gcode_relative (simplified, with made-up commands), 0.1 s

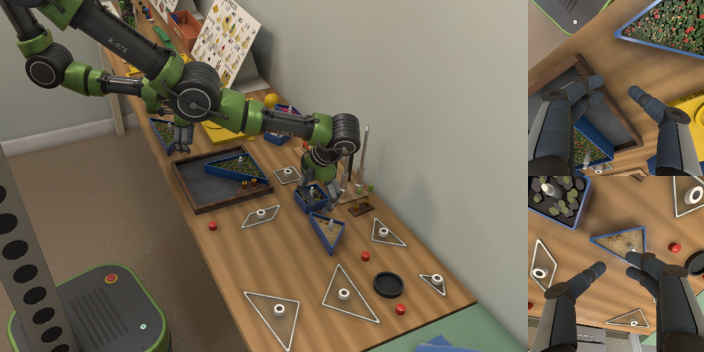R 553 -537 900, 5 -11 -99, 36 -93 12, 26, tips 0 -22 145, 12 21 146, -12 21 146. L 447 -37 852, -3 -2 -100, 75 66 -3, 32, tips 0 25 145, 12 -24 147, -12 -24 146. Base. Camera -157 -1233 1774, 47 62 -62, 80 -60 0

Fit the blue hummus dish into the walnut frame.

T1 G91 G1 X1.1 Y-0.8 Z0.2 A0.1 B0.0 C-6.8 S25.5
T2 G91 G1 X0.0 Y0.0 Z0.0 A0.0 B0.0 C0.0 S32.8
